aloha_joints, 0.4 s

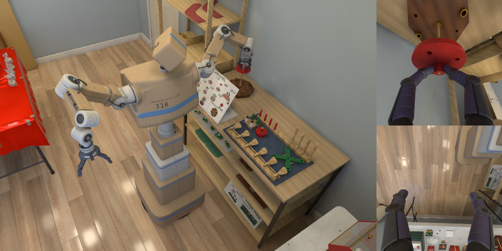R joints -6 133 0 103 -70 39 23, 287 -520 345, 0 0 -100, 0 100 0, 126, tips 0 -74 146, 0 74 147. L joints 58 135 -93 91 -66 -10 97, -146 769 235, -38 37 -85, -69 -72 -1, 14, tips 0 15 145, 0 -16 146. Torso joints 563. Base. Camera 1149 -550 1417, -59 37 -72, 52 85 2
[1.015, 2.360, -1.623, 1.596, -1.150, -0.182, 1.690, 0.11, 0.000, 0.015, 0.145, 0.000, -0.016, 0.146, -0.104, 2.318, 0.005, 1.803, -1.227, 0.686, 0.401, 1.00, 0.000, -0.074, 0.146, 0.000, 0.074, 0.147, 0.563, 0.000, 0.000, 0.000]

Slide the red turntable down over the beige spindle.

[1.139, 2.265, -1.855, 1.551, -1.014, -0.271, 1.714, 0.00, 0.000, 0.000, 0.138, 0.000, 0.007, 0.136, -0.104, 2.318, 0.005, 1.803, -1.227, 0.685, 0.401, 1.00, 0.000, -0.074, 0.146, 0.000, 0.074, 0.147, 0.563, 0.000, 0.000, 0.000]
